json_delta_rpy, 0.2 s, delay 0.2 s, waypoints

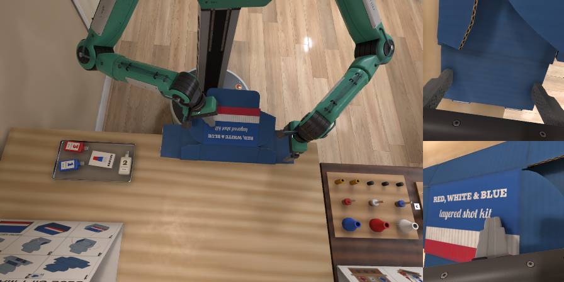R 466 -109 963, 20 43 -88, -13 -88 -46, 0. L 555 184 876, -2 -10 -99, -99 16 0, 109. Base. Camera 821 -217 1791, -32 11 -94, 13 99 7

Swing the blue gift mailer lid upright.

{"right": {"position": {"x": 33.1, "y": -10.4, "z": 86.4}, "rotation": {"roll": 5.0, "pitch": -1.5, "yaw": -1.0}}, "left": {"position": {"x": -0.3, "y": 0.3, "z": -6.6}, "rotation": {"roll": -0.1, "pitch": 0.3, "yaw": 0.2}, "grip": 1.00}, "base": {"forward": 0.2, "left": 0.0, "turn_left": 0.0}}
